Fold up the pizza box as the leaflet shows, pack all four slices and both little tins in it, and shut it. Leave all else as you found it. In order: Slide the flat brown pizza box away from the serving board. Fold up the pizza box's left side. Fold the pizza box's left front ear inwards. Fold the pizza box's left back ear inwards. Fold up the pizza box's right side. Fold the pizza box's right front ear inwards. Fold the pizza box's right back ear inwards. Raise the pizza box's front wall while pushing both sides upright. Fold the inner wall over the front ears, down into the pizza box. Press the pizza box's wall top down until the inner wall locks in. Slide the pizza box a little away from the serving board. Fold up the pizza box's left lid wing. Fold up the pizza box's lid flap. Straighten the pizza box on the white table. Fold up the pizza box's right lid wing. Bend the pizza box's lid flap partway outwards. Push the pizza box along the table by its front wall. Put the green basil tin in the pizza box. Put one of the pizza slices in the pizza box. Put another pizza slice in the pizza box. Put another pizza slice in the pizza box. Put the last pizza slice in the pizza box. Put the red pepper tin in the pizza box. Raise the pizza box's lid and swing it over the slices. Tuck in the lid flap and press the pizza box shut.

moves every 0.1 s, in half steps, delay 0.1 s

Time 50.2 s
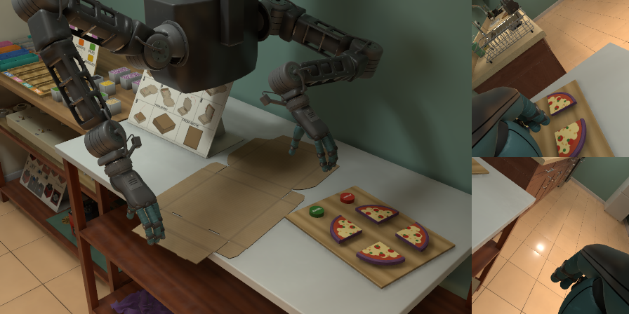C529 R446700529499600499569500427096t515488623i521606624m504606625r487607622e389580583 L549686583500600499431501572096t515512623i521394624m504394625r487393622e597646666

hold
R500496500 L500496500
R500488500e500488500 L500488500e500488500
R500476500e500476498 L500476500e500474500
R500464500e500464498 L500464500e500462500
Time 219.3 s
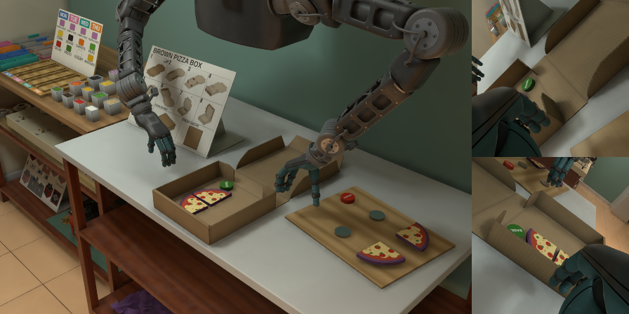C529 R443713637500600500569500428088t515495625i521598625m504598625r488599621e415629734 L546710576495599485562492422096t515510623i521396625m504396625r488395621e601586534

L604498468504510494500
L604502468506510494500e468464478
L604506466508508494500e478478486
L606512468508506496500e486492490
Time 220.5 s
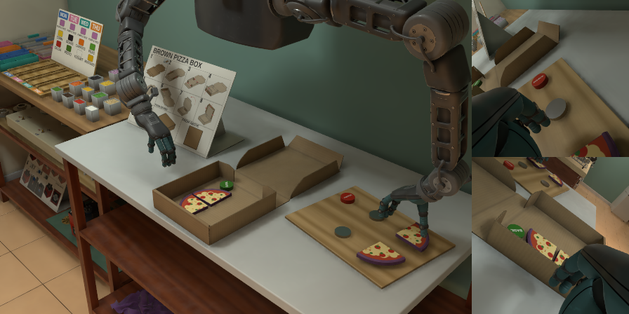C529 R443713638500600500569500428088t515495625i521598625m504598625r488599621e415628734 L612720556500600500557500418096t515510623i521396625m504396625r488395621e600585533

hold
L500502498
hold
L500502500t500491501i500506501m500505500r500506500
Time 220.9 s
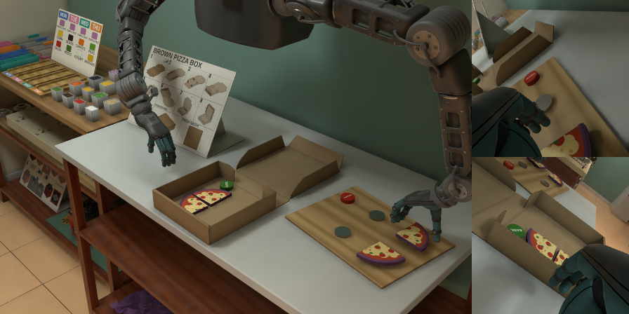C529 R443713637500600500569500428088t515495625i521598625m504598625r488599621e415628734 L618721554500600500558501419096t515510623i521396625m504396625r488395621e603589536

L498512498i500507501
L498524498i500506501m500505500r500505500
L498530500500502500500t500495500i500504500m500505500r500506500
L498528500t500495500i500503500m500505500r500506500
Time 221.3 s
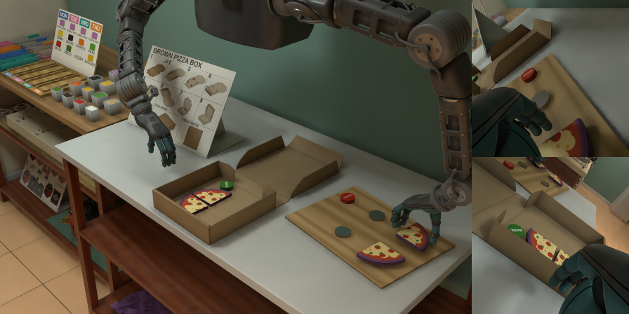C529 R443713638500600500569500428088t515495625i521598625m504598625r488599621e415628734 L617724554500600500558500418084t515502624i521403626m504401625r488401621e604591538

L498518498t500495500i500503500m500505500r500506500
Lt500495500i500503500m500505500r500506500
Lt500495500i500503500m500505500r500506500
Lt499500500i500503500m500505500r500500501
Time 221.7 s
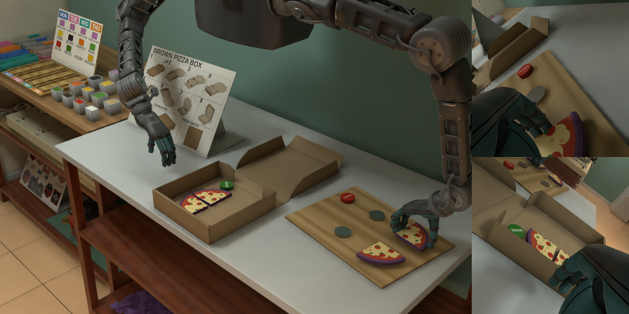C529 R443713638500600500569500428088t515495625i521598625m504598625r488599621e415628734 L617728554500600500557500418075t515497624i521407626m504407625r488408621e606595540

Lt499497500i500499500m499500500r500501500
Lt500492501i500501500
Lt501488500i500503500m500501500r500501500
Lt500490500r500502500
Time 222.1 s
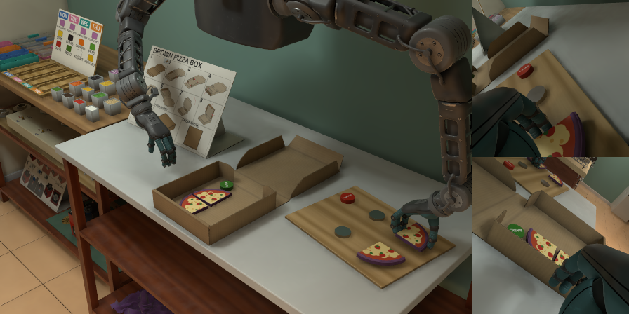C529 R443713638500600500569500428088t515495625i521598625m504598625r488599621e415628734 L617728554500600500557500418074t515496625i521408626m503407625r488408621e606594540

Lm501504500
Li500505501
Lr500503500
L500496500t500492500i500505500m500504500
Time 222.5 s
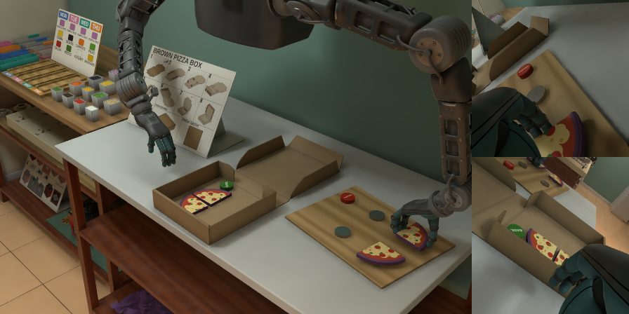C529 R443713638500600500569500428088t515495625i521598625m504598625r488599621e415628734 L617728554500600500557500418071t516494624i521409626m504408625r488408621e606594540

L498478502
L490460504
L462456510498504500500t500491500i500504500m500504500r500502500
L430460522498506498500
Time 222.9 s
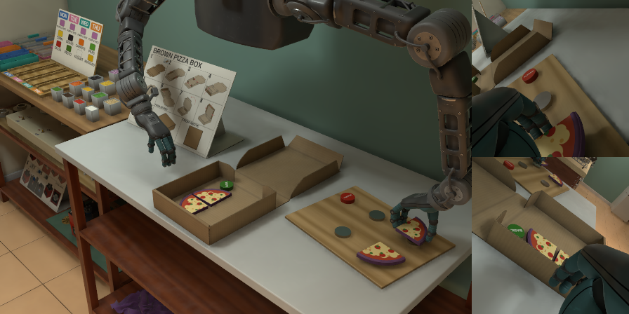C529 R443713637500600500569500428088t515495625i521598625m504598625r488599621e415628734 L615722554500600500557500418069t516494624i521410625m504410625r488410621e604590537

L410466530496508498500
L404468532494506500500
L402470534494504500500t499491500i500505501r500502500
L400472534492502500500
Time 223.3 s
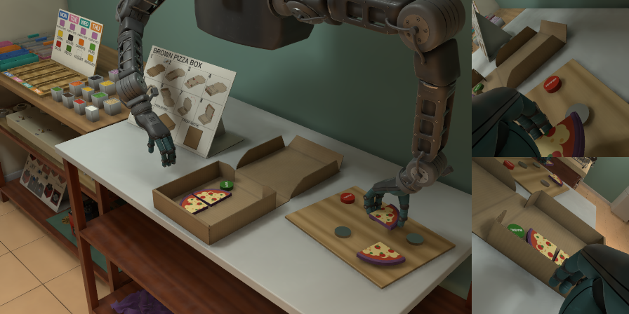C529 R443713638500600500569500428088t515495625i521598625m504598625r488599621e415628734 L596715561501600496553496415067t516492624i521410625m504411626r488411621e596579530

L398478534492498500500
L400484534492496502500
L398492534492492504500
L398498536494490504500
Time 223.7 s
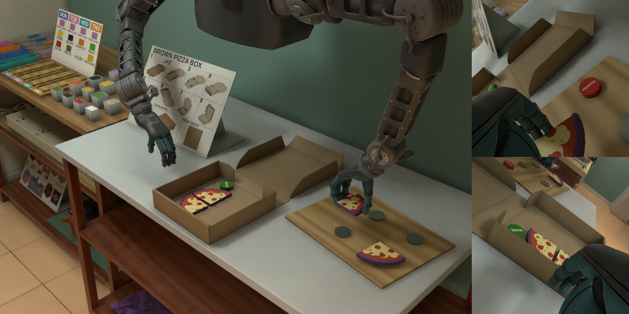C529 R443713638500600500569500428088t515495625i521598625m504598625r488599621e415628734 L575710567501599489554491416066t515492625i521411626m504411626r488411621e593574528

L398502536496490504500
L398504534496488506500t501492500i500504500m500503500r500502500
L398504534498488506500
L396506534500488504500
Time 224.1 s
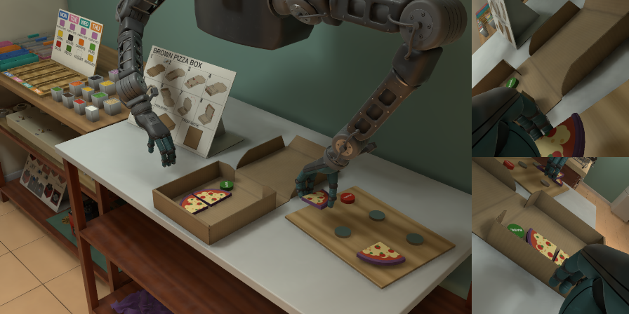C529 R443713637500600500569500428088t515495625i521598625m504598625r488599621e415628734 L553711575499599486561490422065t515491625i521411626m504411626r488412621e597580531

L398506532502490502500e544584552
L396506532504490502500e556600572
L390504532506492504500
L396504534508494502500
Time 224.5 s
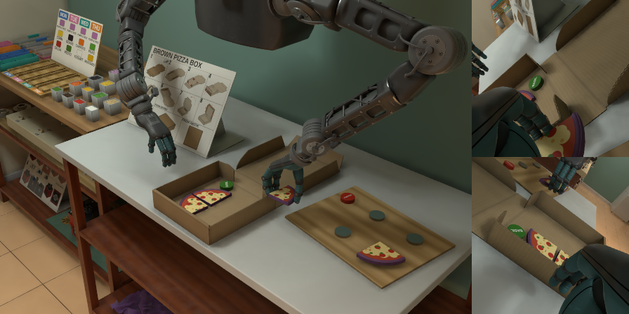C529 R443713638500600500569500428088t515495625i521598625m504598625r488599621e415629734 L531712581499599488567492427064t515491625i521412626m504412626r488412621e606598541

L398504532510498500500
L398504532512500500500m500503499r500502500
L396504530512500498500
L402504530512502498500
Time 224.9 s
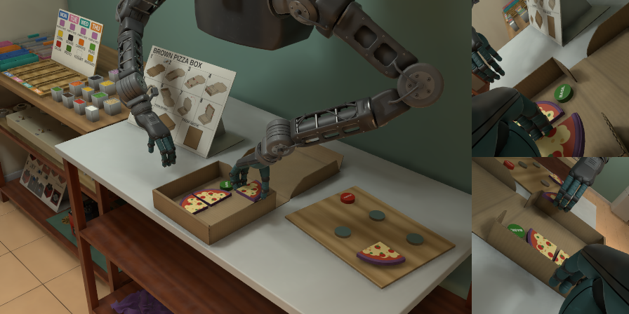C529 R443713638500600500569500428088t515495625i521598625m504598625r488599621e415629734 L509713589499600495568497427064t515491625i521412626m504412625r488413621e605623554

L438502520508502498500
L480500506504500500500
hold
hold
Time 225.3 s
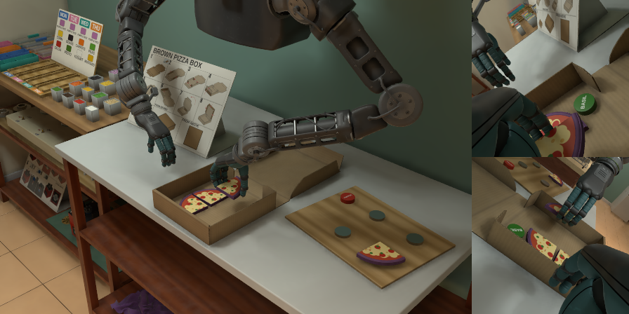C529 R443713638500600500569500428088t515495625i521598625m504598625r488599621e415629734 L498713592500600500568500427064t515491625i521412626m504412625r488413621e596637559

L498536498
L498568498i499504500
L500572500
L500556500
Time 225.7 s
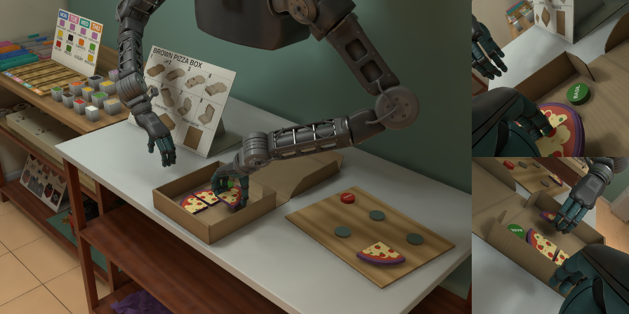C529 R443713638500600500569500428088t515495625i521598625m504598625r488599621e415629734 L498723592500600500568500427064t515491625i521412626m504412625r488413621e595639560

L500542498
L500528500
L500514500
hold
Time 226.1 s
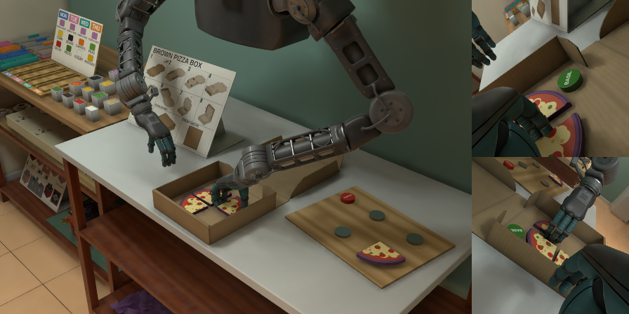C529 R443713637500600500569500428088t515495625i521598625m504598625r488599621e415629734 L498730592500600500568500427064t516491625i520413626m504413625r488413621e592642562

hold
Lt500495500i500502500m500501500
L502506500t500499500i500500501m500500501
L502504500t500502500i500498500m500498500r500498500
L502496500t500505500i500495500m500495500r500495500e504500506
L500474500t500512500i500488500m500489500r500488500
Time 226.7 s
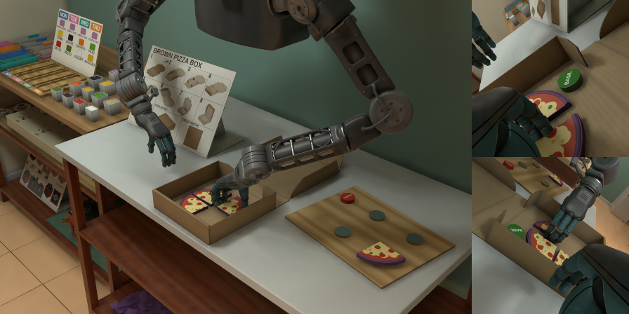C529 R443713637500600500569500428088t515495625i521598625m504598625r488599621e415629734 L498730592500600500568501427065t516493625i520412626m504413625r488413621e592642562

L500446500t500517499i500486499m500484500r500486500
L510424492496500500500t499513499i500493499m500488500r500490500
L524420486494500500500i500496499r500493500
L554444472488498500500
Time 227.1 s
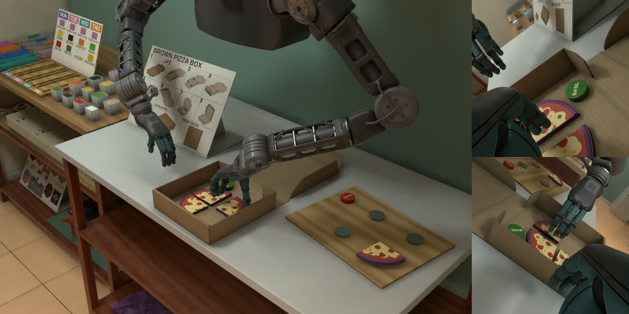C529 R443713637500600500569500428088t515495625i521598625m504598625r488599621e415629734 L499720591500600499568500427096t515509624i520398625m504397625r488399622e595638560

L582474456480496502500
L598492448478498502500
L600496446480502504500
L600494444484506504500
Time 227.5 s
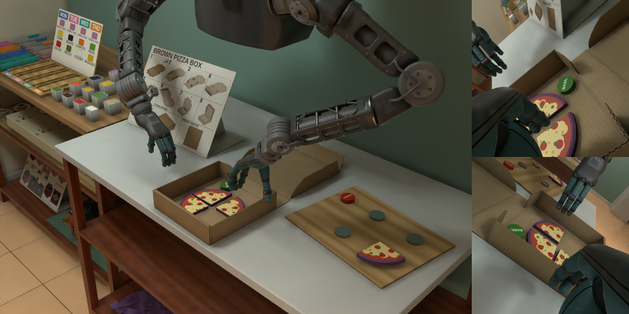C529 R443713638500600500569500428088t515495625i521598625m504598625r488599621e415629734 L514712583499599487569492428096t515510624i520396625m504396625r488395622e606618552

L602494444486510502500
L598496444490512500500
L596496446496514500500
L598494444500516498500
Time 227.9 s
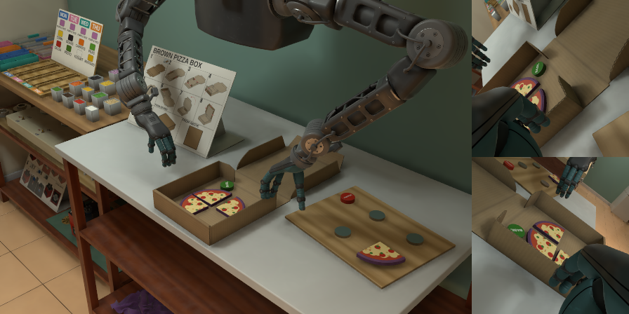C529 R443713637500600500569500428088t515495625i521598625m504598625r488599621e415629734 L535711571496597477565486425096t515510624i520396625m504396625r488395622e602591535

L602494440504516496500
L602498442508514496500
L600504442510510496500
L598514442512506496500
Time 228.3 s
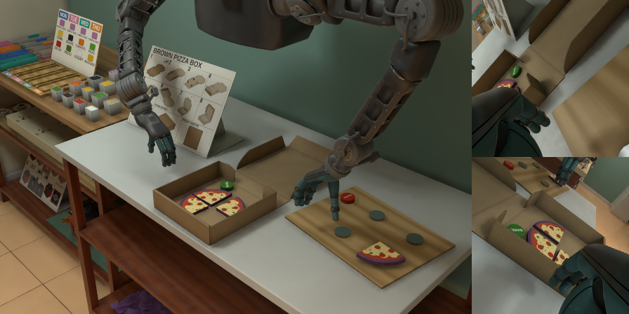C529 R443713637500600500569500428088t515495625i521598625m504598625r488599621e415629734 L557710559494598481556487418096t515510624i520396625m504396625r488395622e593575528

L598522442514504496500
L594528444514500496500
L592534444514494496500e524542512
L592538444514490496500e548554528
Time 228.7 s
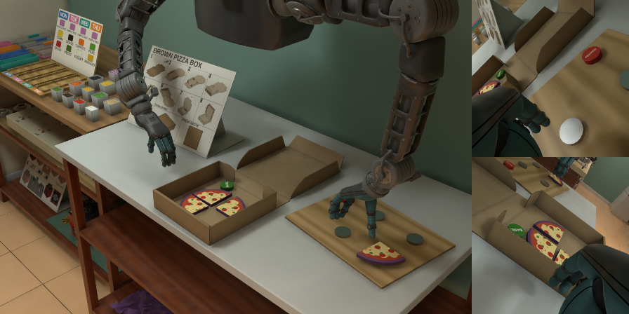C529 R443713637500600500569500428088t515495625i521598625m504598625r488599621e415629734 L578714547496600491553494415096t515510624i520396625m504396625r488395622e591576527

L586536448514490494500e554560540
L556522470
L520510490502498498500
hold
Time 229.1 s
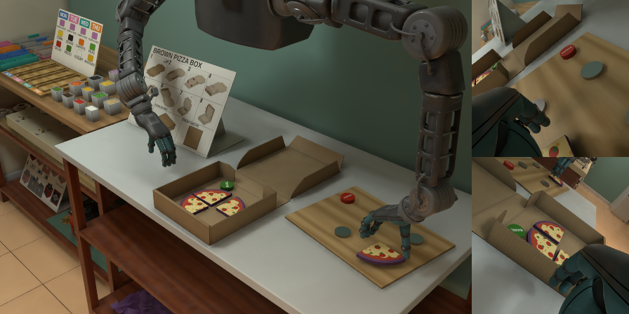C529 R443713638500600500569500428088t515495625i521598625m504598625r488599621e415629734 L595721538500600500558500418096t515510624i520396625m504396625r488395622e600587533

hold
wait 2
L498500500
L498498500
hold
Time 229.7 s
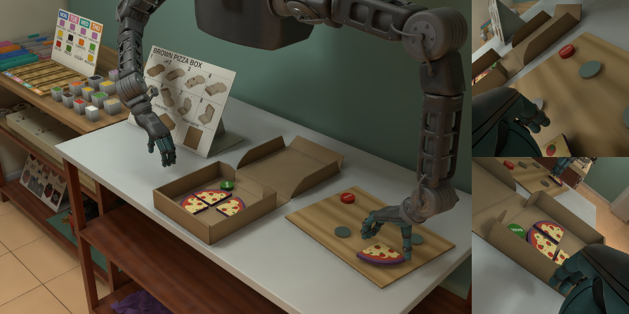C529 R443713638500600500569500428088t515495625i521598625m504598625r488599621e415629734 L595721537500600500558500418096t515510624i520396625m504396625r488395622e600587533

hold
hold
L498514500t500493501i501505501m500505500r500505500
L498526500500502500500
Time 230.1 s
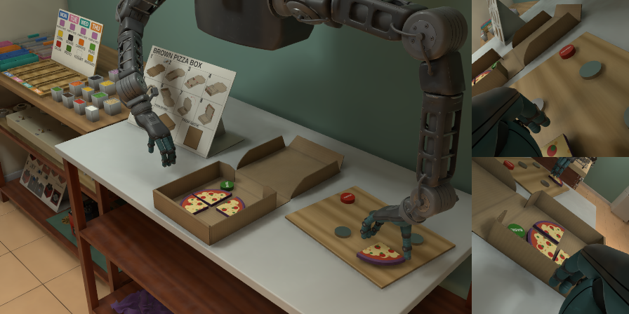C529 R443713637500600500569500428088t515495625i521598625m504598625r488599621e415629734 L595721537500600500558500418096t515510624i521396625m504396625r488395622e599586533

L498532502t500494500i500505500m500505500r500505500
L498528500500502500500t500496500i500504500m500505500r500505500
L500518500t500496500i500504500m500505500r500505500
Lt500495500i500504500m500505500r500505500
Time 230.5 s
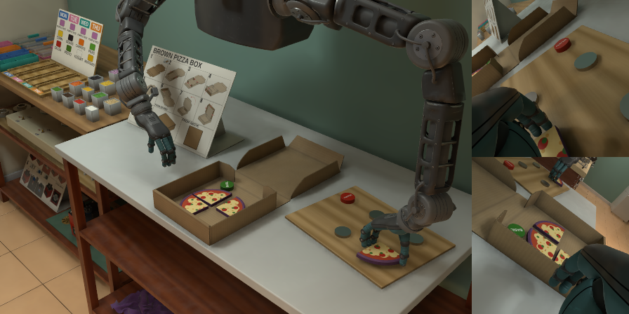C529 R443713638500600500569500428088t515495625i521598625m504598625r488599621e415629734 L594727537500600500557500418084t515502624i521404626m504403625r488403622e603593537

Lt500495500i500504500m500505500r500505500
Lt500501500i500499500m500505500r500505500
Lt500496500i500501500m500501500
Lt500490501i500503501r500501500
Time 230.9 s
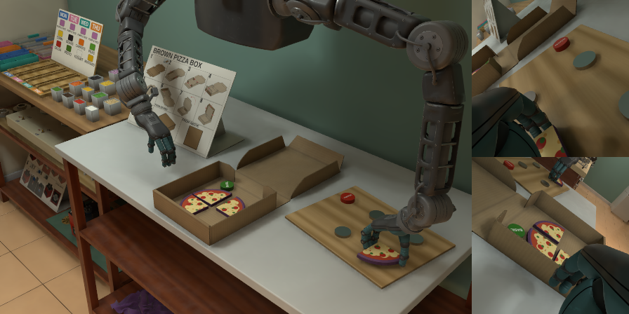C529 R443713638500600500569500428088t515495625i521598625m504598625r488599621e415629734 L594728537500600500557500418081t515502624i521405626m504407625r488408621e604594538

Lt500488501i500505501
Li500505500m500503500
Lr500502500
Lt499492500
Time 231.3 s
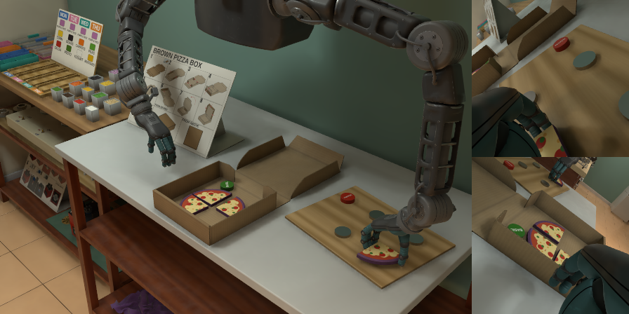C529 R443713638500600500569500428088t515495625i521598625m504598625r488599621e415629734 L594728537500600500557500418077t515498625i521406626m504406625r488407621e604594538

hold
L498496500r500502500
L496478500t500491500i500505501m500504500
L490458504498502500500
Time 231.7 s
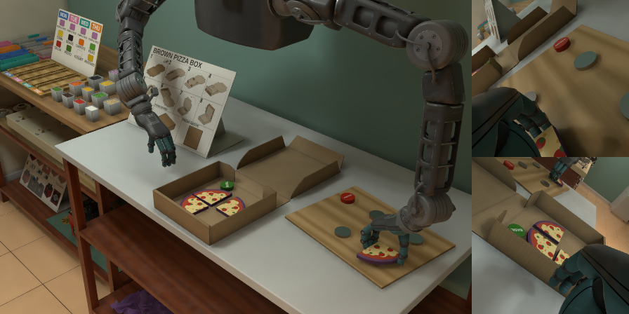C529 R443713638500600500569500428088t515495625i521598625m504598625r488599621e415629734 L594727538500600500557500418074t515496625i521407625m504407625r487408621e604594538

L462454514494506502500
L430458530492508504500
L412462540490508506500i500505500r500503500
L406464542488506506500
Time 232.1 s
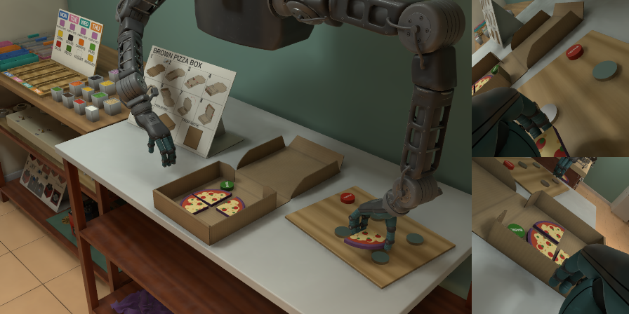C529 R443713638500600500569500428088t515495625i521598625m504598625r488599621e415629734 L584718542498600495553497415072t515495624i521408626m504408625r487409621e596582530

L404470542484500506500
L402476544484494506500
L402482544486490506500t499491500i500505500m500504500r500502500
L400488544488486508500
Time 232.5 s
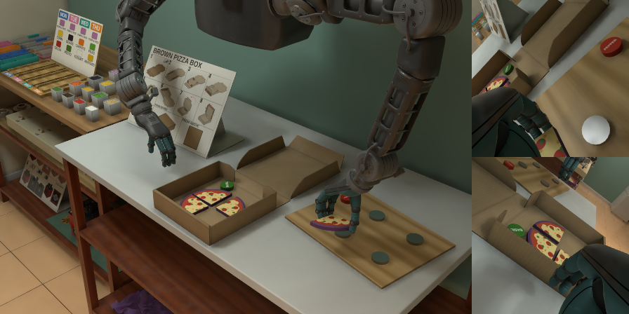C529 R443713638500600500569500428088t515495625i521598625m504598625r488599621e415629734 L563712550495599484555489417071t515495624i521409626m504409625r487410621e592574528

L398494544490482508500
L402500542494480506500
L426502530498486504500
L456502516500492502500
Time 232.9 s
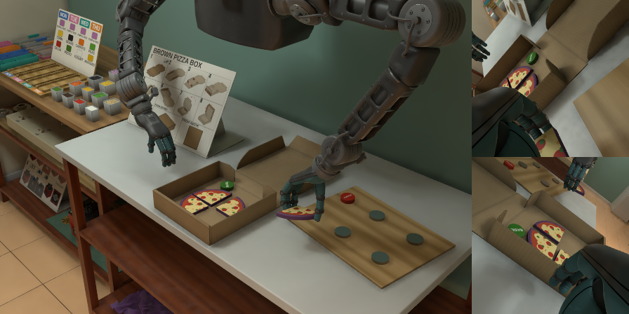C529 R443713638500600500569500428088t515495625i521598625m504598625r488599621e415629734 L542710559493597477565487425069t515494624i521410625m504410625r487410621e596580530

L470502510500494502500t500492500r500503500
L472502510500494502500
L472502512500496502500t500491500i499505500m501504500e512524512
L470502512500496502500e524530524
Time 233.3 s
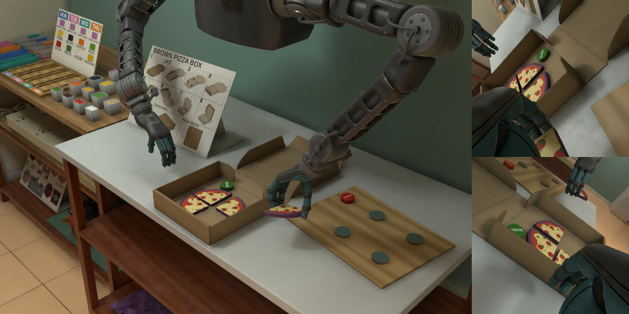C529 R443713638500600500569500428088t515495625i521598625m504598625r488599621e415629734 L535711561493597476569487429068t515494624i521411625m504411625r487411621e596585530

L470502512500494502500e540542538
L472502512500494500500e550548552
L466502514502496500500e544556556
L460502516504496500500e534560552
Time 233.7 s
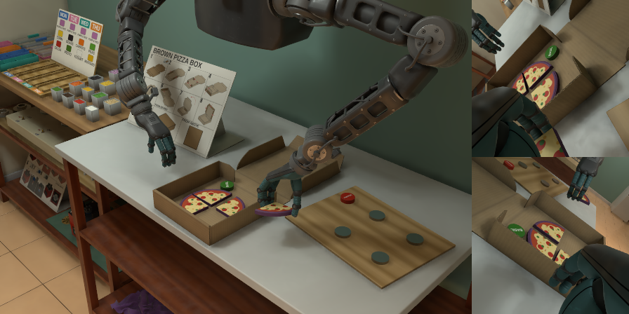C529 R443713637500600500569500428088t515495625i521598625m504598625r488599621e415629734 L529711564494597476572488431067t515494624i521411625m504411625r487412621e604593538

L454500516504496502500
L458502518504496500500
L442504524506496500500
L416506534512496498500
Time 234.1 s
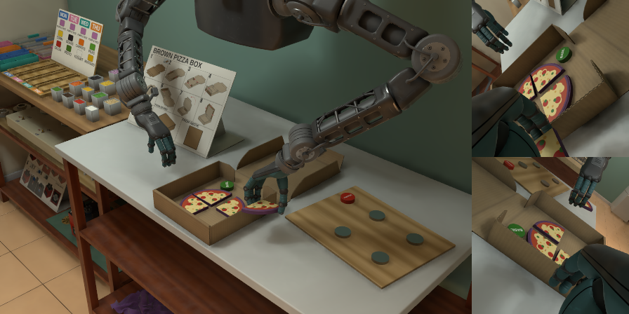C529 R443713637500600500569500428088t515495625i521598625m504598625r488599621e415629734 L520712567495598479574490433067t515493624i521412625m504412625r487412621e609605548

L398506538516500498500
L394504538518506496500
L396504538520510494500
L398504538522514492500e408602520
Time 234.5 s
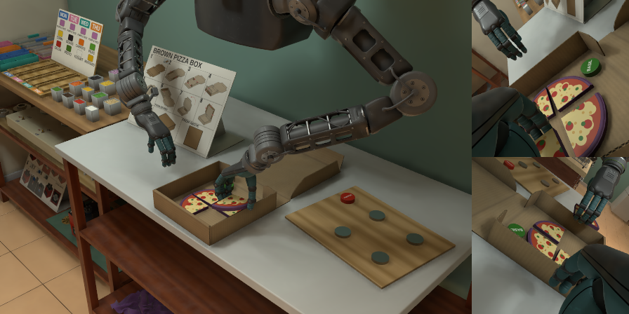C529 R443713638500600500569500428088t515495625i521598625m504598625r488599621e415629734 L499713576497600491572496431067t515493624i521412625m504412625r487412621e602629557

L426502526516512496500
L468498512
hold
hold
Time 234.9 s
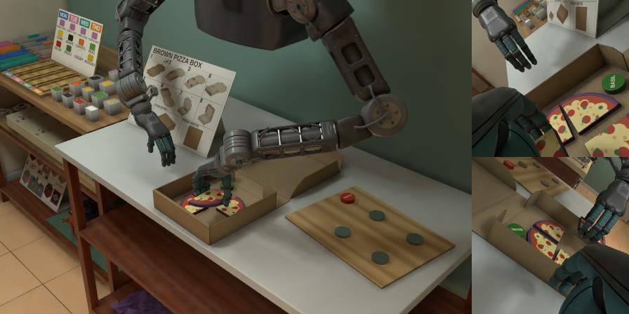C529 R443713638500600500569500428088t515495625i521598625m504598625r488599621e415629734 L487713581500600500568500426067t515493624i521412625m504412625r487412621e588644560

L500534500
L502566500
L504572500
L504558500t501492500i501504501m499503500r501502500
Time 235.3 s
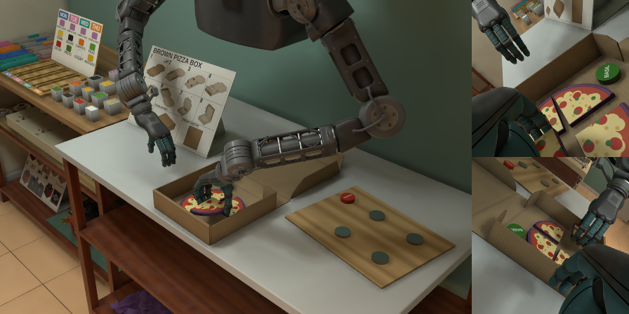C529 R443713638500600500569500428088t515495625i521598625m504598625r488599621e415629734 L487722581500600500568500426066t515493624i521412625m504412625r487412621e586646561

L502542500
L500528500
L500514500
hold
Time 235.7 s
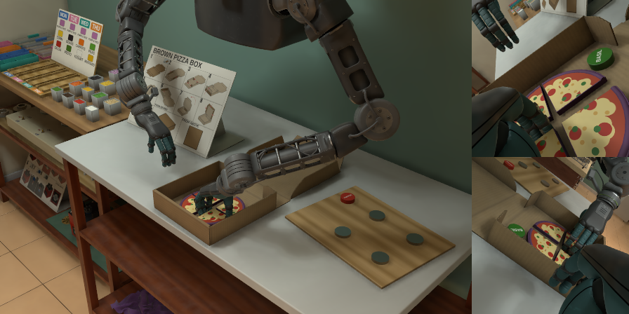C529 R443713638500600500569500428088t515495625i521598625m504598625r488599621e415629734 L487730581499600500568501427066t516493625i521412626m504412625r488413621e584648563

L502506498500500498500
hold
Lt498491500m500502500
Lt499493500i500503500m500501500
Lt500498500i500501500r500501500
L502504498t500501500i500499500m500499500r500499500
L502502498t500504500i500497500m500497500r500496500
